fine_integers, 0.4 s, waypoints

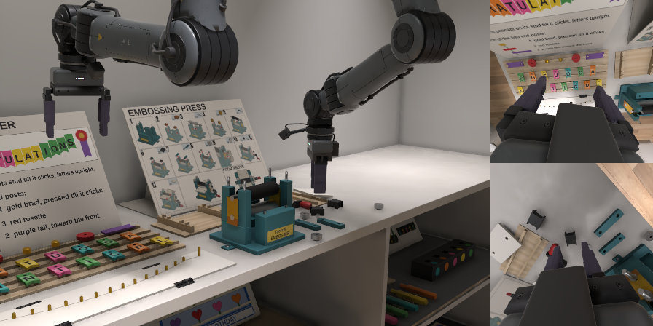R 219 -311 75, 0 1 -100, -73 68 1, 39. L 400 246 253, 10 0 -99, -29 -96 -3, 94. Base. Camera -635 790 413, 70 -69 -20, -70 -71 1
21852,-31074,7492,12562,-28779,-116,3921,39955,24568,25252,-30874,4574,-1600,9400,0,0,0

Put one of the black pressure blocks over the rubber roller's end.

21953,-31153,2564,12526,-28818,-74,3921,39986,24589,25265,-30876,4574,-1596,9400,-2,18,-1
